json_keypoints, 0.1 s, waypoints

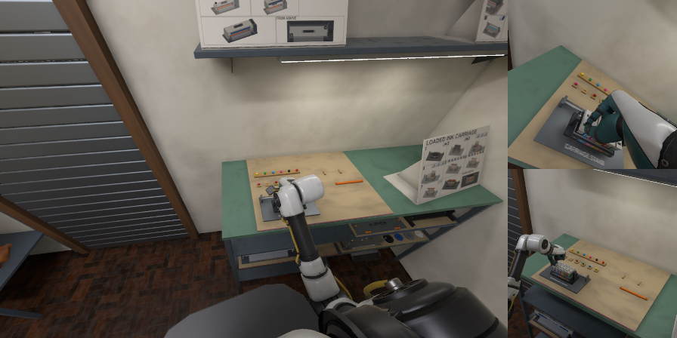R 438 -268 103, 6 6 -100, 97 -22 5, 0, tips 15 38 125, 16 54 126, 6 44 67, -10 41 60, -21 40 54. Base. Camera 75 -30 665, 69 -22 -69, -31 -95 0
{"arm": {"points": [431.0, -275.8, 222.2, 428.6, -266.1, 102.2, 448.1, -270.5, 103.2], "thumb": [14.8, 37.8, 124.9], "index": [16.1, 54.4, 126.4], "middle": [6.5, 43.9, 66.9], "ring": [-9.5, 40.9, 59.7], "little": [-21.2, 40.2, 53.9]}, "base": [0.0, 0.0, 0.000]}

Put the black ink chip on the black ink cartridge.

{"arm": {"points": [429.7, -271.5, 221.2, 427.8, -264.6, 101.0, 447.3, -269.0, 102.1], "thumb": [15.6, 44.8, 122.6], "index": [17.3, 48.6, 123.5], "middle": [6.4, 43.9, 67.7], "ring": [-9.7, 41.1, 59.6], "little": [-20.8, 40.2, 53.8]}}
